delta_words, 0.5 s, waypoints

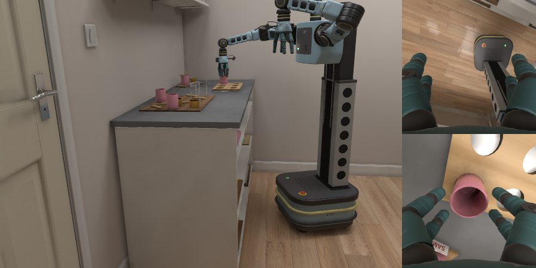R 151 266 2490, 0 100 0, 14 0 -99, 63, tips 19 -40 131, 19 39 131, -19 39 131, -19 -40 131. L 389 76 1687, 0 100 0, -14 0 99, 112, tips 19 66 131, 19 -66 131, -19 -66 131, -19 66 131. Base. Camera 1171, -1 27 96, 100 4 0

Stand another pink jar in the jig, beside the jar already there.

R left 27 up 60 away 4 open 1t500499500i500500500m500501500r500500500 L left 1 tipaway 0 B500500500
